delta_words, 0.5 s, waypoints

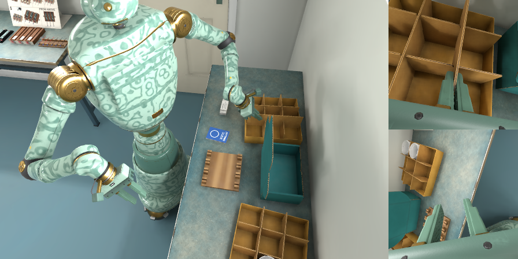R -237 824 337, 56 79 -23, -81 49 -32, 33. L 252 1023 808, 65 75 -9, -13 0 -99, 2. Base. Camera 1123, -5 81 59, 100 6 0

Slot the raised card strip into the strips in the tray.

L down 13 tipaway 1 close 2 B500500500
